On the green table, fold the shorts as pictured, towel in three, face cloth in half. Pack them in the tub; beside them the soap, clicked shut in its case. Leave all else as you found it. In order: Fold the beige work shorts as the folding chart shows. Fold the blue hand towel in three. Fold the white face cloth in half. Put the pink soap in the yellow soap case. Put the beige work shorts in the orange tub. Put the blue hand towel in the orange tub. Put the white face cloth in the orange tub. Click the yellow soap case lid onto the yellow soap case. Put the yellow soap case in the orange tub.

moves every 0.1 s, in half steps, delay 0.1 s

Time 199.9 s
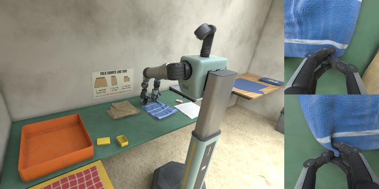C524 R556702653498600499422498437001t500498641i523507644m500517646r477500641e608592610 L521700624501600501423502436000t500496638i523501642m500486647r477501641e526591559

L501486496t500518507i500486504m500501500r500486505
Lt500522506i500484503m500495500r500484503
L501496496t500521504i500484502m500491500r500484502
Lt500518502i500486501m500488500r500486501
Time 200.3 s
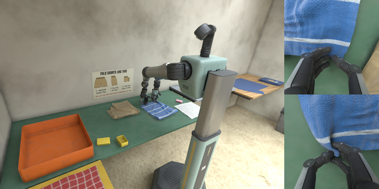C524 R556702653498600499423498437001t500498641i523506644m500517646r477500642e608592610 L521698624501600501423502436008t500512644i523487646m500486647r477487646e524589559

L501496496t500515501i500487501m500488500r500487501
Lt500513500i500488500m500488500r500488500
L501498494t500513500i500488500m500488500r500488500
L501498494500500498500t500513500i500488500m500488500r500488500
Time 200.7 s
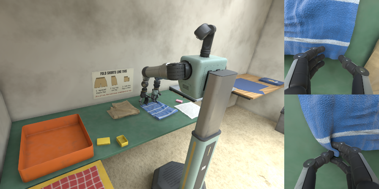C524 R556702653498600499423498437001t500498641i523506644m500517646r477500642e608592610 L521698624501600501423502436039t500529645i523472647m500472647r477472647e524589558

Lt500511500i500489500m500490500r500490500
L501496496i500493500m500493500
hold
hold
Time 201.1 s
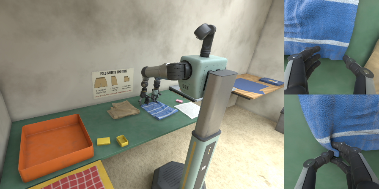C524 R556702653498600499423498437001t500498641i523506644m500517646r477500642e608592610 L521697623502600501423502436061t500540645i523461647m500461647r477461647e523588558

L501498494r500499500
R507502495
L499498496502500500500
hold
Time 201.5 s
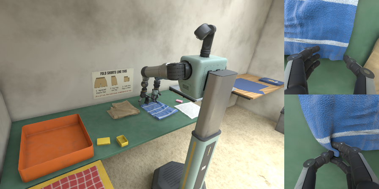C524 R556702653498600499423498437001t500498641i523506644m500517646r477500642e608592610 L521697623502600501423502436063t500541645i523461647m500460647r477461647e522588558

L501498496
hold
hold
L504498501t500498500i500502500m500502500r500502500
L503500503t500495500i500505500m500505500r500505500
